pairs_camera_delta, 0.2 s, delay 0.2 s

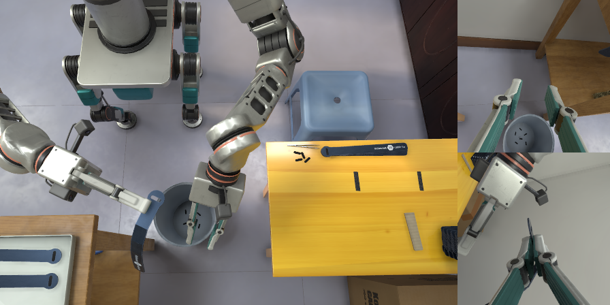R -160 95 592, 91 39 -12, 0 -30 -95, 2. L -60 189 718, -26 81 53, -96 -28 -5, 36. Camera 1478, 0 -29 -96

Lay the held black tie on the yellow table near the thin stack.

R: position x=+0 y=+0 z=+0 rotation rx=+0.0 ry=-0.1 rz=+0.0 grip=-1 | L: position x=+8 y=-32 z=-117 rotation rx=-3.1 ry=+3.3 rz=+2.0
